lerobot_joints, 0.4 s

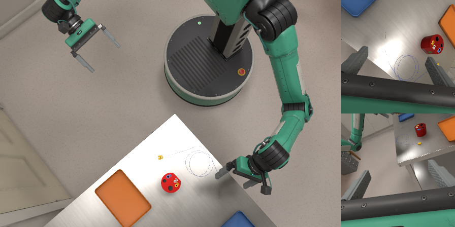R joints 60 25 -37 96 -74 79 -26, 588 -7 1129, -14 90 -42, 98 5 -21, 110. L joints 2 45 37 117 -126 99 36, 487 587 993, 60 2 -80, 52 -77 37, 110. Torso joints 617. Camera 651 441 2121, -12 -16 -98, -79 61 0
{"right_j1.pos": 59.7, "right_j2.pos": 24.6, "right_j3.pos": -37.3, "right_j4.pos": 95.7, "right_j5.pos": -74.1, "right_j6.pos": 78.5, "right_j7.pos": -26.1, "right_grip.pos": 100, "left_j1.pos": 1.5, "left_j2.pos": 45.5, "left_j3.pos": 36.9, "left_j4.pos": 116.5, "left_j5.pos": -125.8, "left_j6.pos": 98.6, "left_j7.pos": 36.0, "left_grip.pos": 100, "t1.pos": 616.9}

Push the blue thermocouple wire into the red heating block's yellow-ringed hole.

{"right_j1.pos": 59.5, "right_j2.pos": 24.7, "right_j3.pos": -37.3, "right_j4.pos": 95.7, "right_j5.pos": -74.1, "right_j6.pos": 78.5, "right_j7.pos": -26.2, "right_grip.pos": 100, "left_j1.pos": -2.6, "left_j2.pos": 50.1, "left_j3.pos": 32.3, "left_j4.pos": 108.9, "left_j5.pos": -127.8, "left_j6.pos": 99.1, "left_j7.pos": 43.5, "left_grip.pos": 100, "t1.pos": 618.2}
